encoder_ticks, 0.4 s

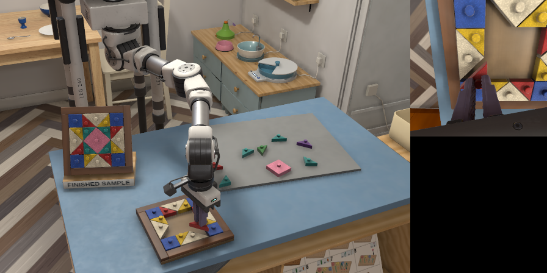R joints -25 95 99 48 81 87 53, 926 17 65, 0 1 -100, -97 -25 0, 11. Torso joints 677. Base. Camera 1786 -343 936, -77 33 -54, 39 92 1
1764,3129,3174,2594,2966,3038,2650,11,677,0,0,2048

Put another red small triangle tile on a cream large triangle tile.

1762,3126,3175,2597,2968,3034,2648,0,677,0,0,2048
